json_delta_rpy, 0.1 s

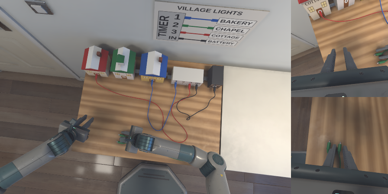R 484 217 17, 7 51 -86, 99 -14 0, 25. L 551 396 111, 50 -13 -86, -26 -97 0, 28. Base. Camera 487 72 1166, 20 4 -98, 11 -99 -2

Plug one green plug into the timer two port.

{"right": {"position": {"x": 0.2, "y": -0.3, "z": 0.0}, "grip": 0.00}}
